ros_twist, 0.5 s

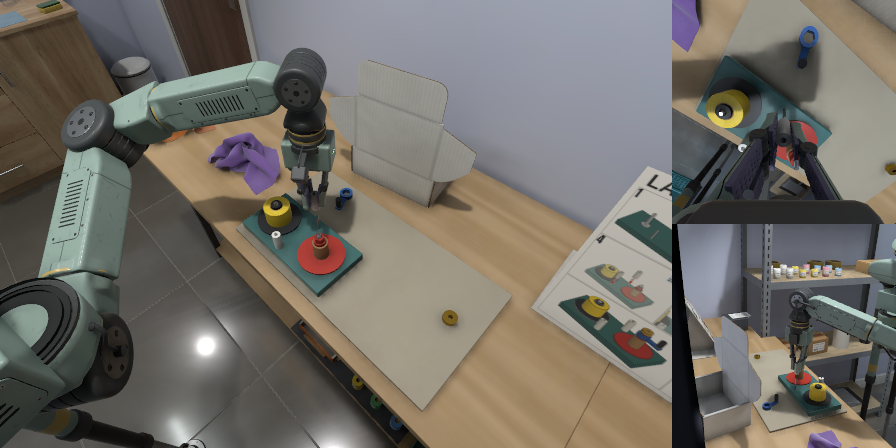R 670 -76 130, 0 0 -100, 40 -92 0, 15. Base. Camera 302 -387 629, 51 37 -77, 54 -84 -4

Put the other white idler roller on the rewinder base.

twist: {linear: {x: 0.001, y: -0.003, z: -0.036}, angular: {x: 0.00, y: 0.00, z: 0.00}}
gripper: {position: 0.000}
cmd_vel: {linear: {x: 0.000, y: 0.000}, angular: {z: 0.000}}
